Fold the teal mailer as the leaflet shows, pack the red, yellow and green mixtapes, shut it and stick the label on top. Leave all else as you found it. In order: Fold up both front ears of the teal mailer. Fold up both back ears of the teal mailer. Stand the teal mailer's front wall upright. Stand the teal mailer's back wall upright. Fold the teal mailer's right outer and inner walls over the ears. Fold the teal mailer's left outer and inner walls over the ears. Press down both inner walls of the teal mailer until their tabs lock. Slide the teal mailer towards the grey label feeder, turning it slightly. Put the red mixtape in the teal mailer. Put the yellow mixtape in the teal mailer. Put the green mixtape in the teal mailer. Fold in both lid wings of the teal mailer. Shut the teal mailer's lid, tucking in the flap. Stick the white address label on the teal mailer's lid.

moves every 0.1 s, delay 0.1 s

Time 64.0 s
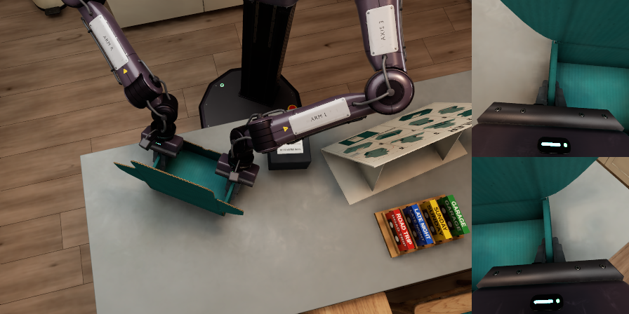C571 R442767325480584450407500537009e404682416 L495767304480584450407500537009e580675341

hold
hold
hold
hold
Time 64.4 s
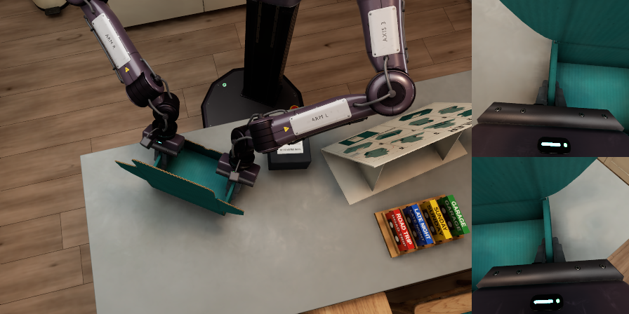C571 R442767326480584450407500538009e406682418 L495767304480584450407500538009e581675340

hold
R501499501500500500519 L501499501500500500519
hold
hold
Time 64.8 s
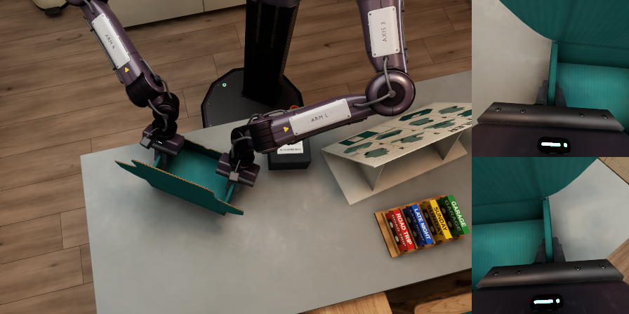C571 R442767326480585451407500538009e406682418 L495767305480585451407501538009e581675340

hold
hold
hold
R500496501 L500496500
R500477501 L500477501
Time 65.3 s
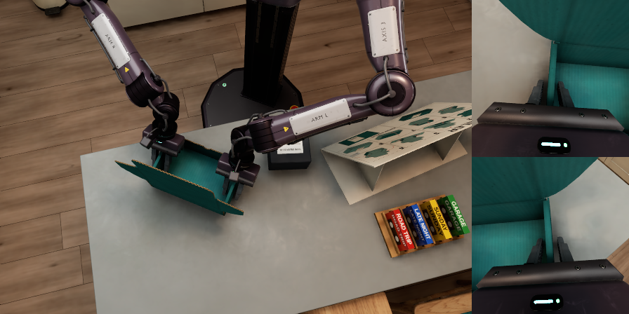C571 R442767326480584450407500538028e406682418 L495767305480584450407500538028e581675340

R500457500 L501457501
R499449501500498500500e492488501 L506449500501499500500e509485495
R498452502500495500500e490485501 L513452499502497500500e509483495
R494464501499490500500 L528463495504494499500
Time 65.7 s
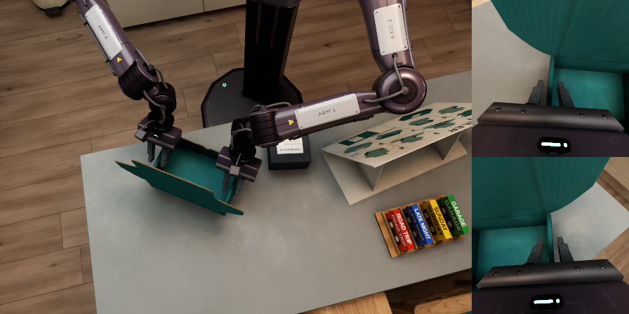C571 R442751326481584450407500536028e404679419 L496752305480585451407500537028e585671339

R493477501499484499500 L542476493507491499500
R492484501498482499500 L549484492509489499500
R492486501498482499500 L552487491509488499505
R492489502498482499500 L552489490509488499500e527486508
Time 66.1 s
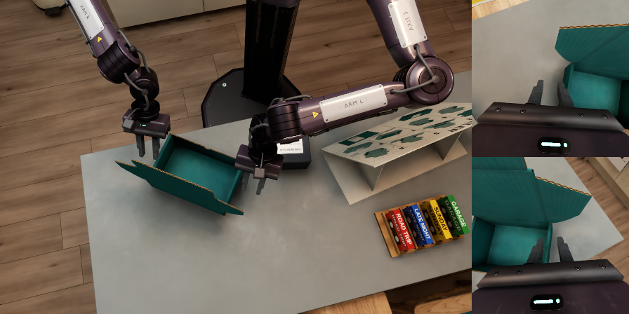C571 R439739326493583445401502516028e397672425 L512739302486589457403498526028e596665341

R492488502497482499500 L551491488508488499500e524485508
R492489502498482499500 L549493484508489499500
R492489501498482499500 L547495480508490500500
R492490501498483499500 L546498477508490500500
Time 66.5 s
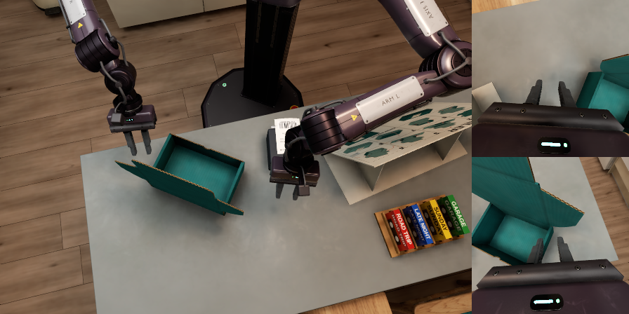C571 R435734327510581443401503488028e393666433 L534735296494594467400496508033e607659345

R491489502498483499500 L545499475507490499507
R491489502498482499500 L544499474507491499500
R492489502498482499500 L544499474507491499500
R492490502498482499500 L543500475507490499500
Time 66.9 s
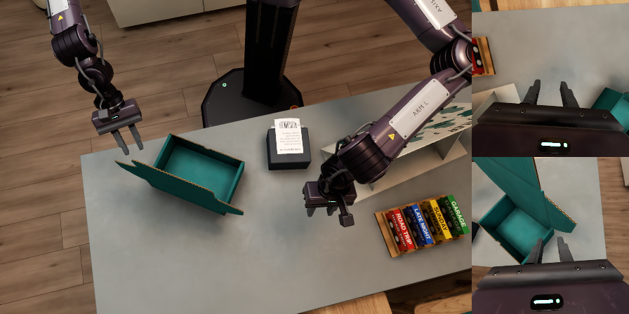C571 R431730327526579445408503461028e391663436 L555735284499597478400497492040e611657347

R491489501498483499500e499491491 L543499475507490500500e489495491
R492489499498483499500 L545499476506491500500e486493488
R493489498498482500500 L546501480506492499500
R494490496498482500500 L547505490504494499500
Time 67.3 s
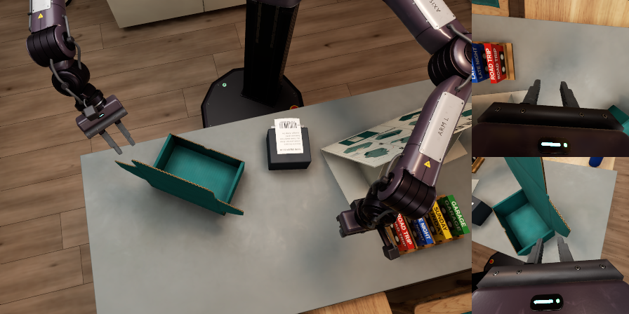C571 R428725327541577452422503437028e391659434 L574735273501599489403498478040e608655345

R495490493499482499500 L548509501502497499500
R496489490499482499500 L550512511
R497489488498482499500 L548514516499501500500
R497489487498483499500 L547514518498501500500
